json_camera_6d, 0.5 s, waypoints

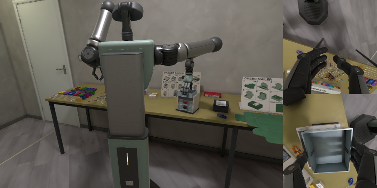R 406 -25 1492, 3 95 32, -61 27 -74, 108, tips 0 -66 145, 23 60 146, 0 61 147, -23 61 146. L -356 -137 1452, 4 94 33, -99 0 11, 15, tips 0 17 144, 23 -15 146, 0 -16 146, -23 -15 146. Base. Camera 659, -4 -95 -32
{"right": {"position": [0.406, -0.025, 1.492], "rotation": [0.789, 0.169, -0.591, -0.614, 0.269, -0.742], "gripper": 0.108, "thumb": [0.000, -0.066, 0.145], "index": [0.023, 0.060, 0.146], "middle": [0.000, 0.061, 0.147], "ring": [-0.023, 0.061, 0.146]}, "left": {"position": [-0.356, -0.137, 1.452], "rotation": [-0.108, 0.331, -0.937, -0.994, -0.002, 0.114], "gripper": 0.015, "thumb": [0.000, 0.017, 0.144], "index": [0.023, -0.015, 0.146], "middle": [0.000, -0.016, 0.146], "ring": [-0.023, -0.015, 0.146]}, "base": [0.000, 0.000, 0.000]}

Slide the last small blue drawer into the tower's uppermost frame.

{"right": {"position": [0.407, 0.007, 1.502], "rotation": [0.788, 0.169, -0.591, -0.614, 0.265, -0.743], "gripper": 0.093, "thumb": [0.000, -0.057, 0.147], "index": [0.023, 0.054, 0.147], "middle": [0.000, 0.057, 0.147], "ring": [-0.023, 0.056, 0.147]}, "left": {"position": [-0.356, -0.137, 1.452], "rotation": [-0.108, 0.331, -0.937, -0.994, -0.002, 0.114], "gripper": 0.016, "thumb": [0.000, 0.018, 0.144], "index": [0.023, -0.015, 0.146], "middle": [0.000, -0.016, 0.146], "ring": [-0.023, -0.016, 0.146]}, "base": [0.000, 0.000, 0.000]}
